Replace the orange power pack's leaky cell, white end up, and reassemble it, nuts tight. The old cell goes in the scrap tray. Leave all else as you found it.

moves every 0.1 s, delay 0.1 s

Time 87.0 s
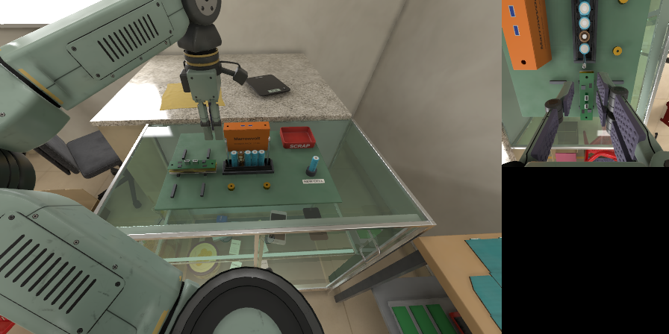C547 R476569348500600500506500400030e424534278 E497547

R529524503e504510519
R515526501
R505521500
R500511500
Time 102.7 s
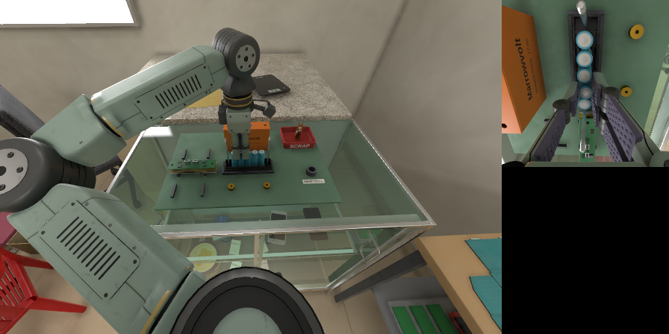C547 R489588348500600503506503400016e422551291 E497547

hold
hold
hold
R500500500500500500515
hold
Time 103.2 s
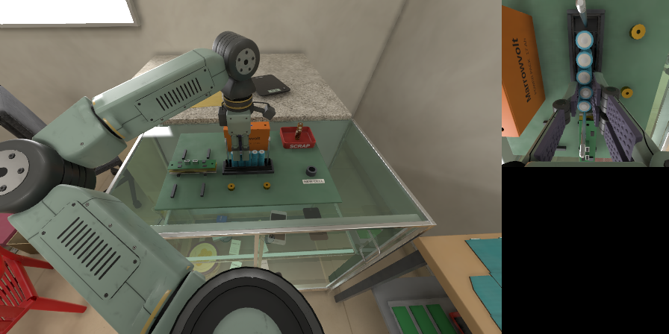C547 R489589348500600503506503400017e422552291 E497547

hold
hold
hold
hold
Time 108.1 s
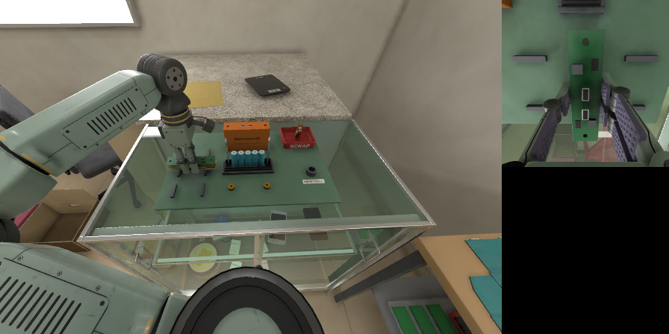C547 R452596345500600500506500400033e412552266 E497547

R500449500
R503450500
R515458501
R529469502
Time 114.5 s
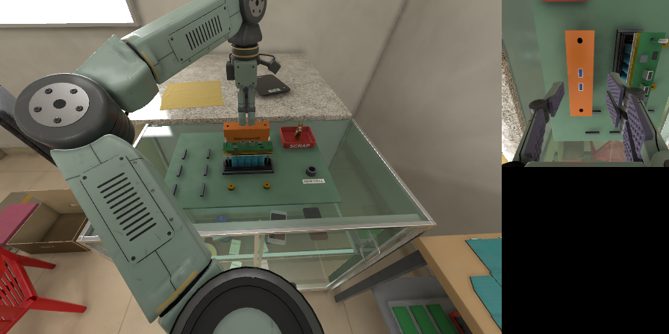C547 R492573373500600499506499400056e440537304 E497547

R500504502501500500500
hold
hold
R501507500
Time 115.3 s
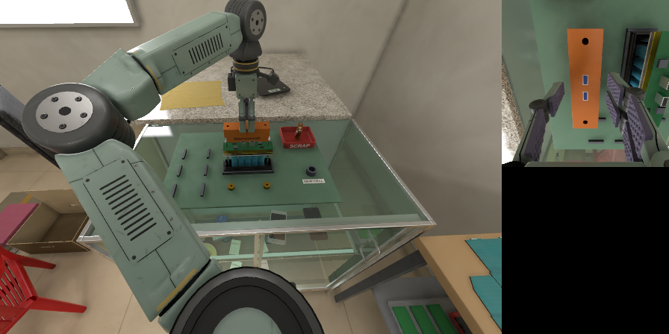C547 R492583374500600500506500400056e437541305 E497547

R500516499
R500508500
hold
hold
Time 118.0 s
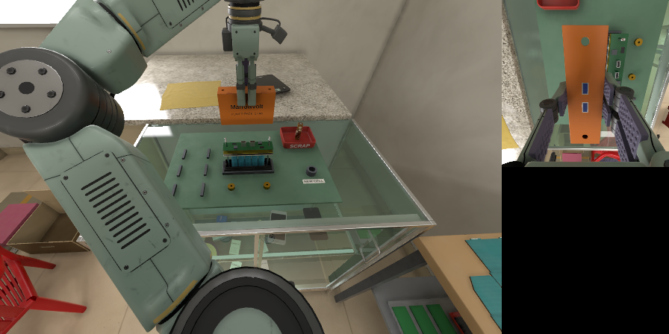C547 R493554363500600501506501400040e441528297 E497547

R501517466e479517490
R501520482
R501519493
R500512499
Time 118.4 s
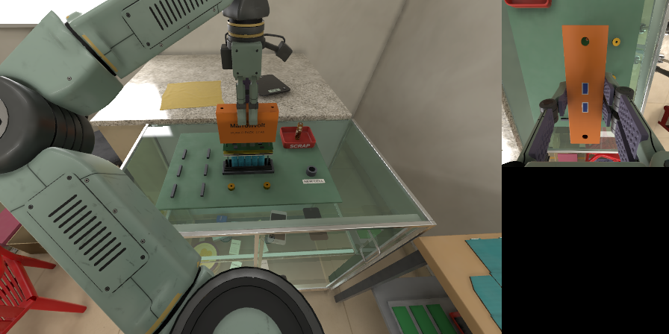C547 R494559349500600501506501400040e433532292 E497547

hold
hold
hold
R500501501
R500503500
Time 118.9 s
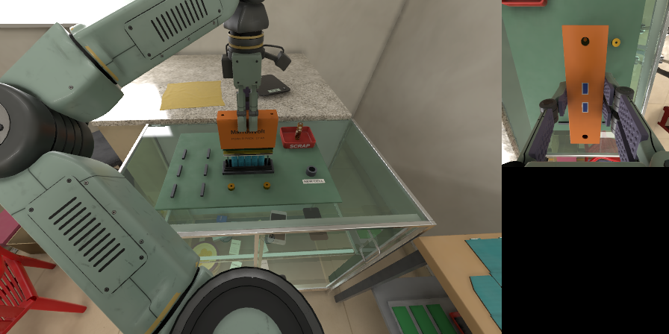C547 R494562349500600500506500400040e432534292 E497547

R500505500
R500506500
R500506500
R500505500
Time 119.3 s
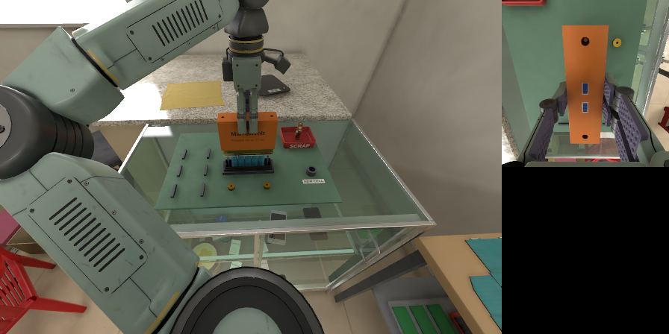C547 R494564349500600500506500400040e431535292 E497547

R500505500
R500505500
R500505500
R500505500
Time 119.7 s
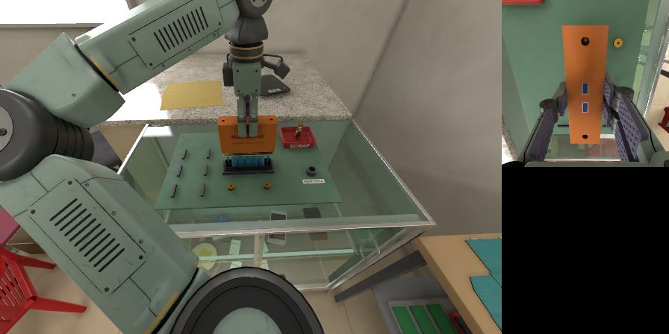C547 R494566349500600500506500400040e430536292 E497547

R500506500
R500506500
R499505500
R500505500
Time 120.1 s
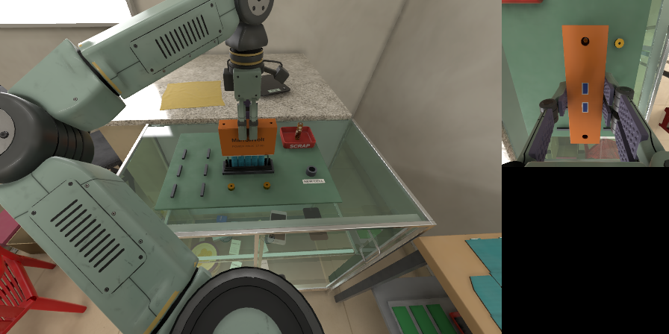C547 R494569349500600500506500400040e430537292 E497547

R500505500
R500505500
R500505500
R500506500
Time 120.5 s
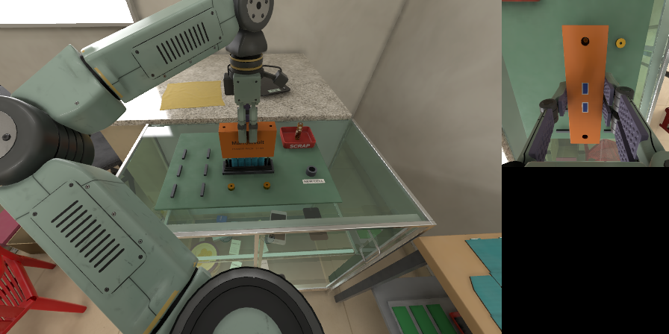C547 R493571349500600500506500400040e429538292 E497547

R500506500
R500505500
R500505500
R500506500
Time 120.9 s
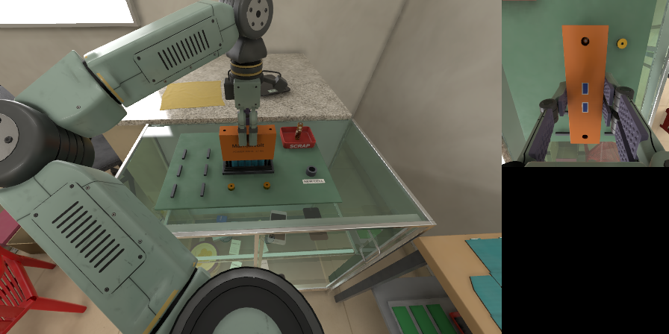C547 R494574349500600500506500400040e428539292 E497547

R500506500
R500505500
R500505500
R500505499
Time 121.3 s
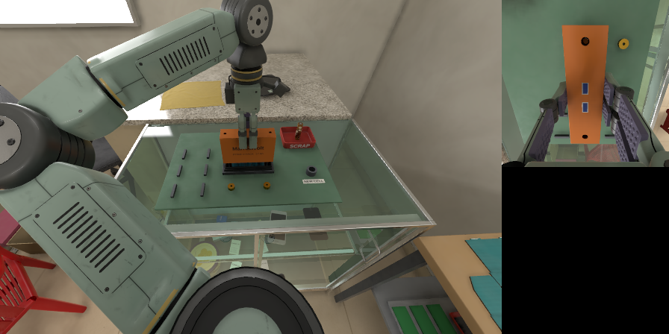C547 R494576349500600500506500400040e428540292 E497547

R500505499
R500505500
R500505500
R500505500
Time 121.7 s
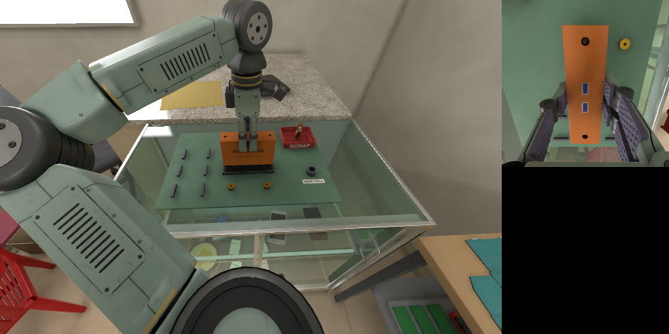C547 R494579349500600500506500400040e427541292 E497547

R500506500
R500506500
R499506500
R500505500
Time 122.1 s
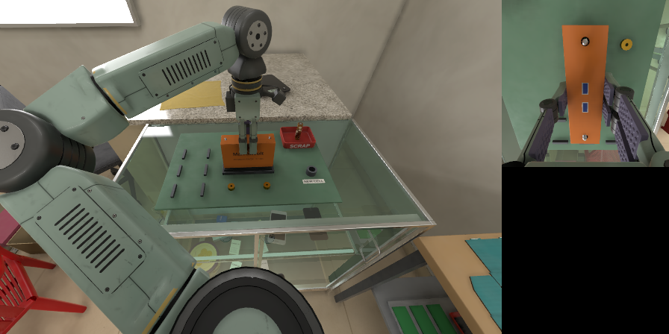C547 R494581349500600500506500400040e427542292 E497547

R500504500
hold
hold
R500500500500500500512
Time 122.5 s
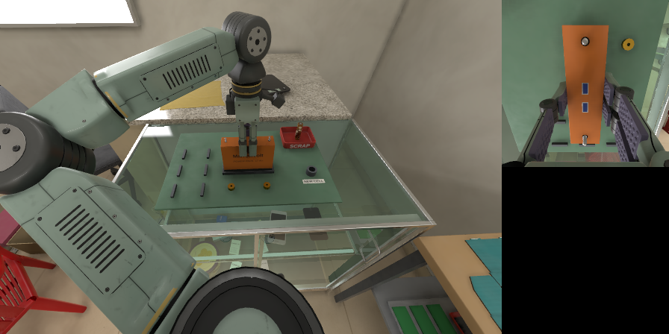C547 R493582349500600500506500400040e426543292 E497547

hold
hold
hold
hold
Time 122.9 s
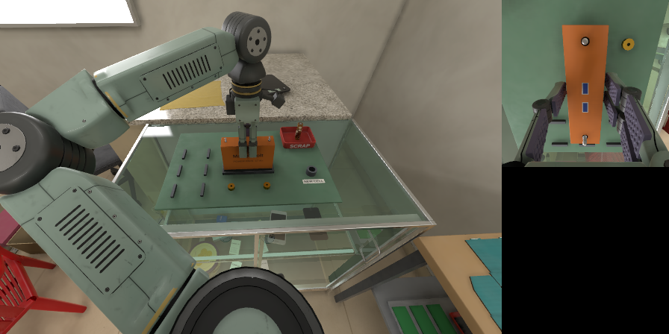C547 R493582349500600500506500400052e426543292 E497547

hold
R500489500
R501477499
R506468492
R513467482500500500482
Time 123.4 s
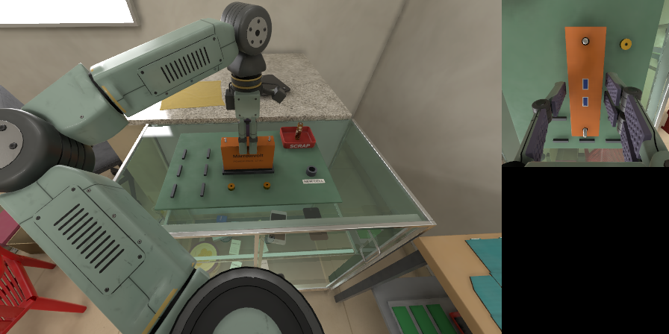C547 R494578349500600500506500400052e427541292 E497547

R523479470
R528497462
R526520465
R519538474
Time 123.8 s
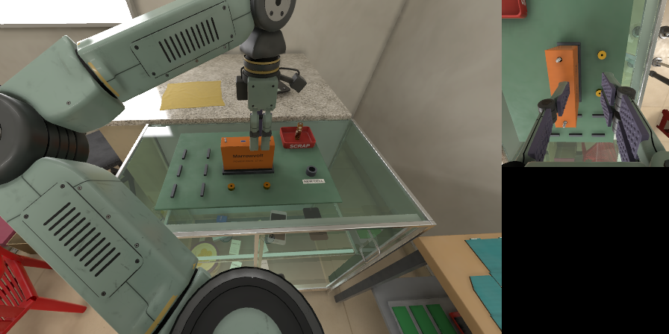C547 R502569338500600501506501400038e430535290 E497547

R509548487e493512501
R503551495
R500541499
R500528500e495520508
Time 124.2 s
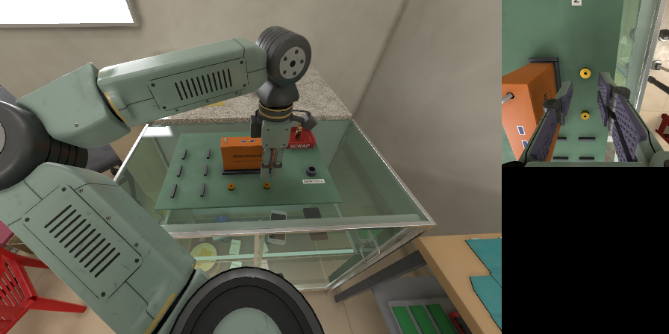C547 R507587331500600500506501400034e427539291 E497547

R500514500e497515507
hold
R500500500
hold
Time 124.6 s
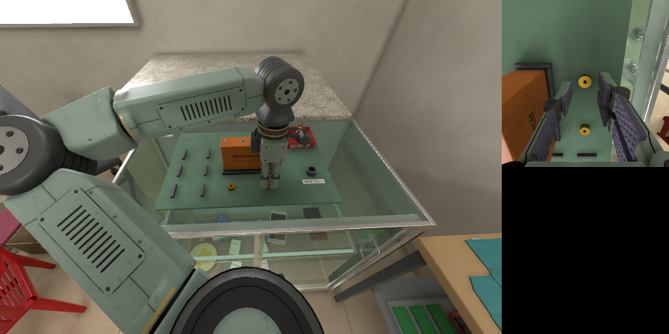C547 R507595331500600500506500400034e426544293 E497547

R500501501
R500507501
R500514501
R500516500
R500514500
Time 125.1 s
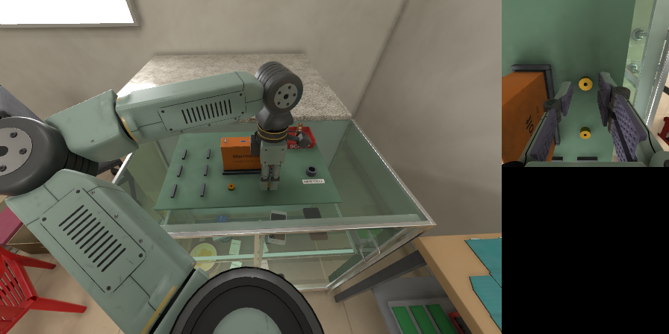C547 R507598331500600500506500400034e426545293 E497547

R500508500
R500503500
hold
R500500500500500500482
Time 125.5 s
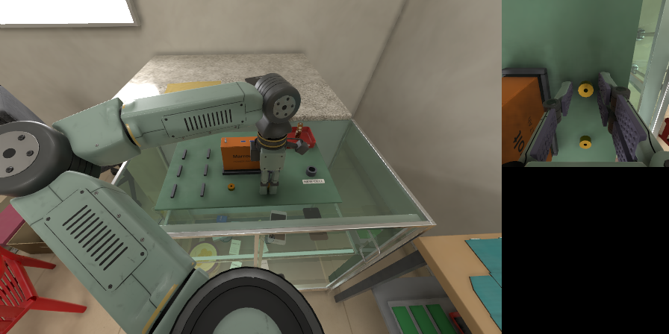C547 R507602331500600500506500400034e425547294 E497547

hold
hold
hold
hold
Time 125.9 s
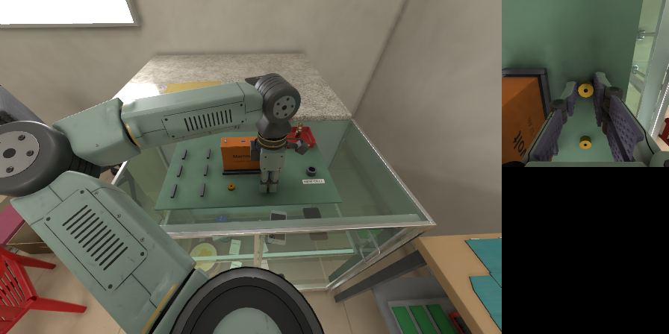C547 R507602331500600500506500400019e425547294 E497547

hold
hold
R500500500500500500497
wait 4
R500489500500492500500
R500477500500483500500e503486495
R500469500500470500500e504489497
